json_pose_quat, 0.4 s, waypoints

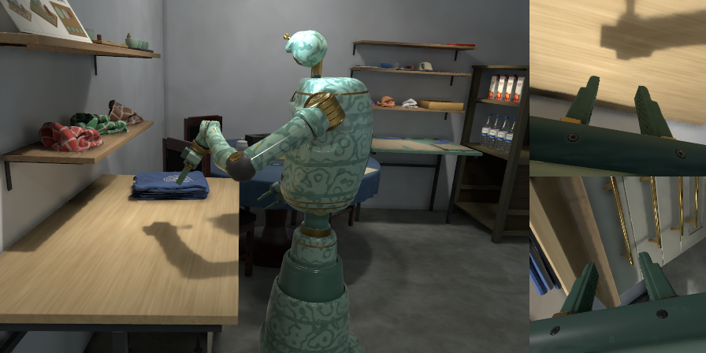R 198 -389 746, 82 -1 -58, -58 0 -82, 50. L 527 71 989, 50 0 -86, -1 100 -1, 44. Base. Camera 289 1505 1397, -5 -96 -26, -100 4 5
{"right": {"position": [0.198, -0.389, 0.746], "rotation": [0.322, -0.626, 0.630, -0.328], "gripper": 0.050}, "left": {"position": [0.527, 0.071, 0.989], "rotation": [0.260, -0.007, 0.965, -0.001], "gripper": 0.044}, "base": [0.000, 0.000, 0.000]}

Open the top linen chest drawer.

{"right": {"position": [0.248, -0.388, 0.640], "rotation": [0.330, -0.622, 0.628, -0.332]}, "left": {"position": [0.527, 0.072, 0.989]}}
